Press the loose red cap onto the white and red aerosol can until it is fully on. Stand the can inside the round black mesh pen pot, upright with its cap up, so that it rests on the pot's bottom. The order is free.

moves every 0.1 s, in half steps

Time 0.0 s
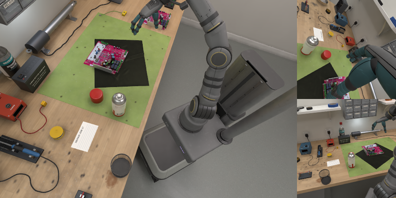C560 R514619396500600500412500453081t513490603i518589604m503590605e585616369

R498500500
R492506497
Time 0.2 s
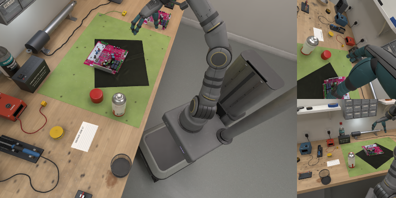C560 R514619396500600500412500453081t513490603i518589604m503590605e585616369

R481516493496500497500
R464532484494500497500
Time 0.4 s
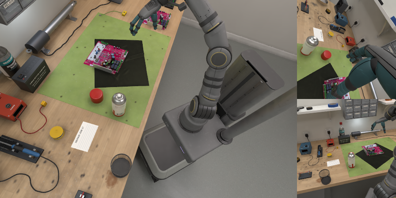C560 R513620395501600499412500453081t513490603i518589604m503590605e585616369

R445550477491502494500
R430566470489502494500
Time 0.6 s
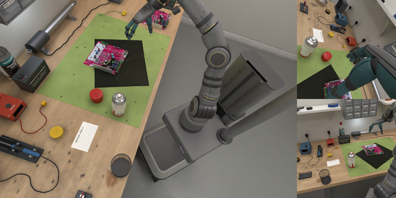C560 R508625393502600496411500454081t513490603i518589604m503590605e584616369

R417576464487502494500
R411582461485502493500
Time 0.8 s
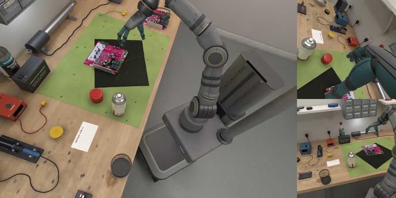C560 R500632390504600492411500454081t513490603i518589604m503590605e582617371

R409584461485502493500
R409584461485502493500
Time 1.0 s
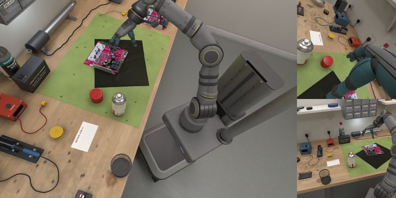C560 R492640386507599487411500455081t513490603i518589604m503590605e578619373

R409584461485502493500
R409584461485502493500
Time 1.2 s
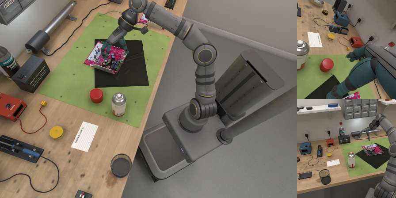C560 R485647383509598482411500455081t513490603i518589604m503590605e573622376

R409586461485502493500
R411586461485502493500
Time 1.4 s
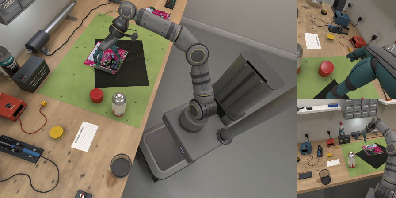C560 R477655379512597477410500455081t513490603i518589604m503590605e567626378

R415590460485502493500
R424592459489502494500
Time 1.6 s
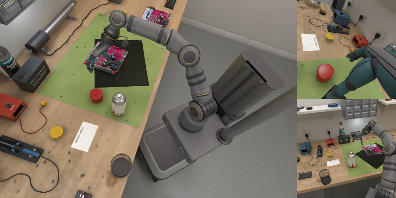C560 R469663375514595472410500456081t513490603i518589604m503590605e560630380

R435594461490502496500
R453588464494502497500
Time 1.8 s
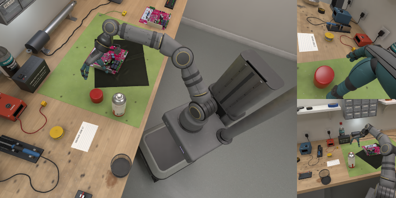C560 R464672372515594470410500456081t513490603i518589604m503590605e555635380

R471578469e482526511
R484560475
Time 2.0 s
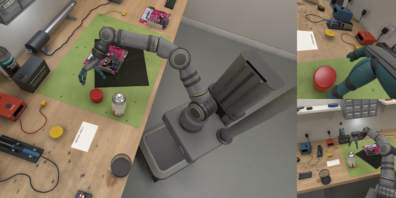C560 R461679369516594469410501457081t513490603i518589604m503590605e553637381

R495544483
R500526490
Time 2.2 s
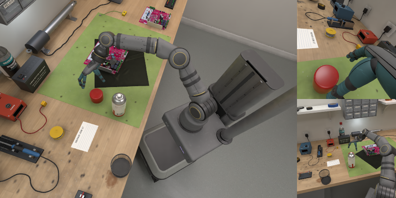C560 R461682368515594469410500457081t513490603i518589604m503590605e553638382

hold
R500504498
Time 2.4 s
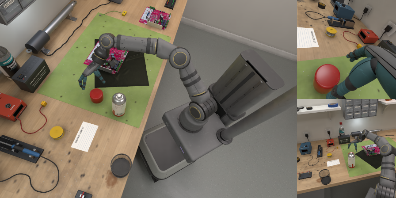C560 R461683367515594469410500457081t513490603i518589604m503590605e553638382

hold
hold
R500502498
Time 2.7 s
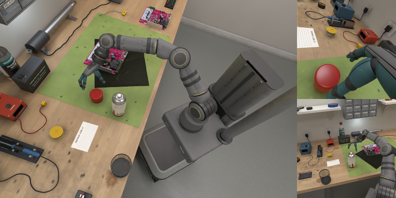C560 R461683367515594469410500457081t513490603i518589604m503590605e553638382

R503512494t500503501i500498501m500499500
R506528491t500511503i500493502m500496501
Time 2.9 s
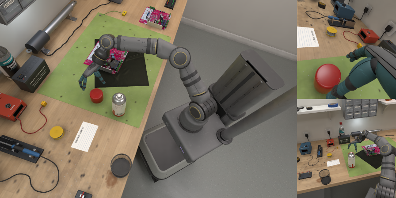C560 R461685367515594469410500457081t513491604i518588605m503589605e553638382

R508544485t500503501i500498501m500499500
R509554481t500499500m500499500
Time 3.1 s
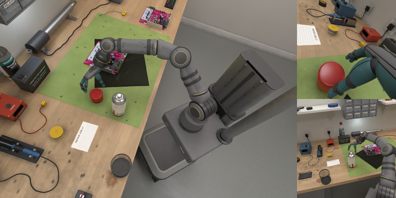C560 R462689365515594469410500457078t513495605i518585606m503588606e554638383

R509554479
R507546483
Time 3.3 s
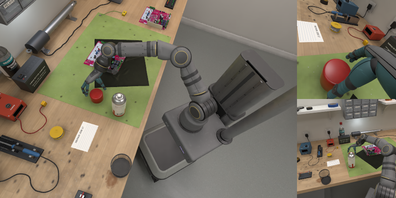C560 R463694364515594469410500457081t512493604i518586605m503587606e555638383

R506536487500500502500
R504526490
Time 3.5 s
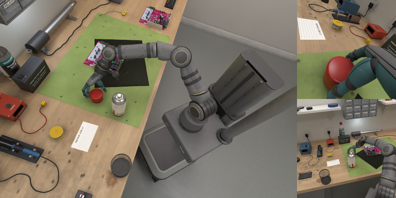C560 R463697363515594469410500457081t512492604i518586605m503587606e555639384

hold
R501506496
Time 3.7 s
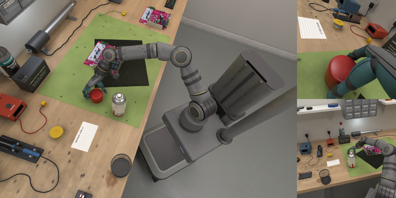C560 R464698362514594469410499457081t512492604i518586605m503587606e555639384

hold
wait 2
Rt500506500i500496500m500496499
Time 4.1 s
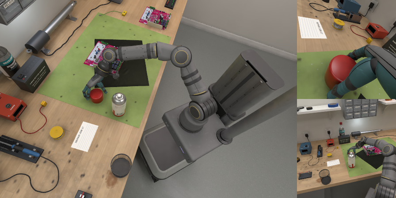C560 R464698362514594469410499457081t512492604i518586605m503587605e555639384

hold
Rt500506500i500495500m500495500
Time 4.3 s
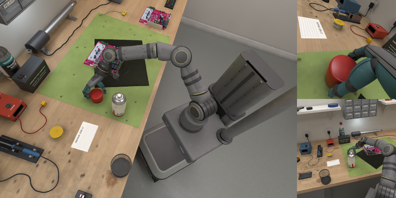C560 R464698362514594469410499457073t513498604i518582605m503584605e555639384

Rt500505500i500496500m500494501
Rt500506500i500495500m500494500
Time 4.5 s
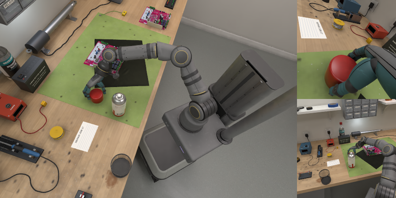C560 R464698362514594469410499457067t513500604i518580605m503580605e555639384

Rt500506500i500495500m500495500
Rt500506500i500495500m500495500
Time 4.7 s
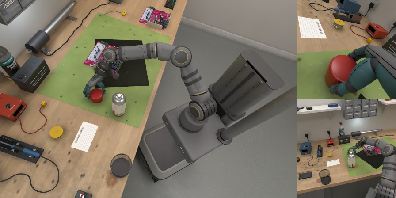C560 R464698362514594469410499457062t513503604i518577605m504577605e555639384

Rt500501500i500501500m500495500
Rt500503500i500499500m500499500
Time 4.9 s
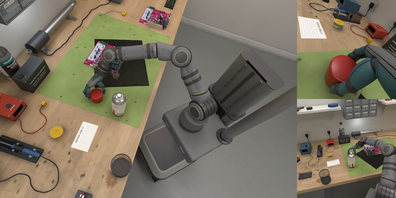C560 R464698362514594469410499457062t513502604i518578605m503576605e555639384

Rt500509500i500495500m500499500
Rt500515500i500491500m500497500
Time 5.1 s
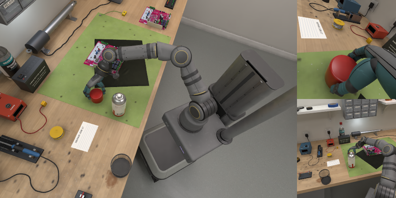C560 R464698362514594469410499457061t513504604i518577605m503577605e555639384

Rt501516500i500491501m500495500
R500492500t501516499i499490500m500494499
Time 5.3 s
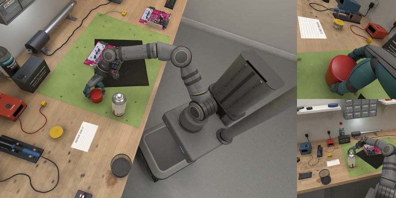C560 R464698362514594469410499457059t513505604i518576605m503576605e555639384

R500476500
R500452500m500494500
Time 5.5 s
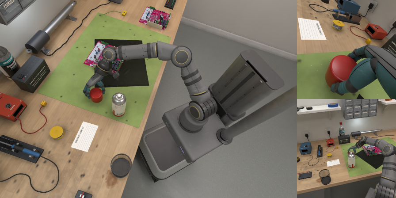C560 R464696362514594469410499457057t513505604i517576605m503575605e556638384

R500426498
R500404498500498498500
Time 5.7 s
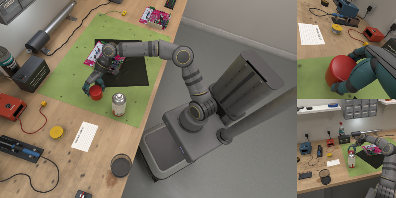C560 R464689362514594469410499457057t513506604i517576605m503575605e556636383

R501386496
R509378491
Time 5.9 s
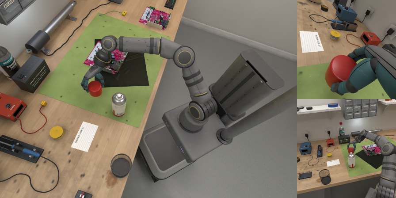C560 R464682362515594469410500456057t513506604i517576605m503575605e556634381

R523376485500498500500
R543386475
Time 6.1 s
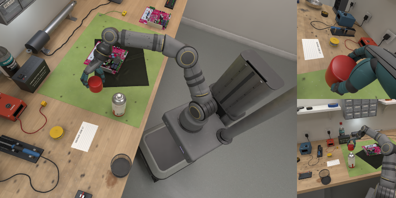C560 R466668361515594469410500455057t513506604i517575605m503575605e558631378

R565402464500498500500e561446475
R583428453
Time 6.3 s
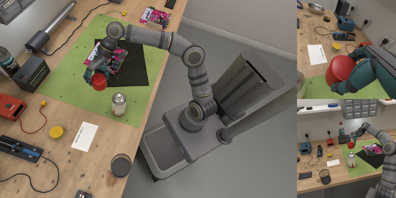C560 R472659357515594469411500455057t513506604i517575605m503575605e563626376

R594456446
R590480446500498498500
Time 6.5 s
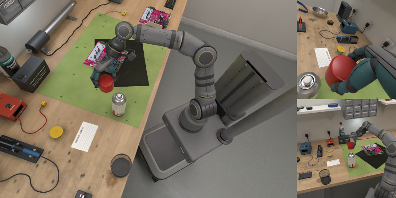C560 R481655352515594470411500455057t513506604i517575605m503575605e571620372

R579496452
R561504463
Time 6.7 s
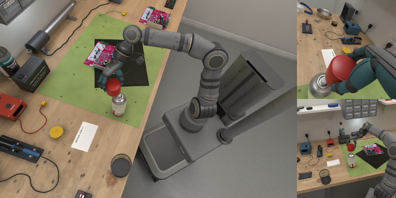C560 R488655348515594470411500455057t513506604i517575605m503575605e578615366

R545506475
R527506484
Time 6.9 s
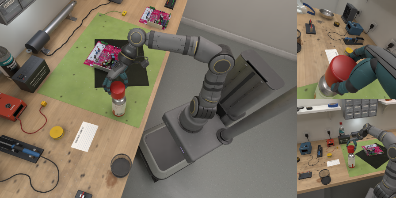C560 R492655346515594470411500455057t513506604i517575605m503575605e583613361

hold
hold
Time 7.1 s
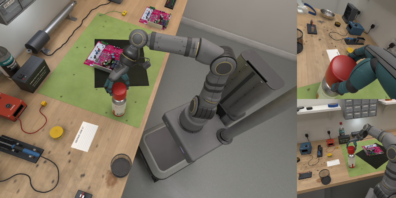C560 R493656346516594470411500454057t513506604i517575605m503575605e584612358

R500500500
hold
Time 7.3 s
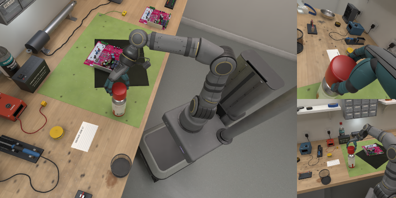C560 R493656346516594470411500454057t513506604i517575605m503575605e584612358

hold
hold
R498512500t500523497i500484500m500492499
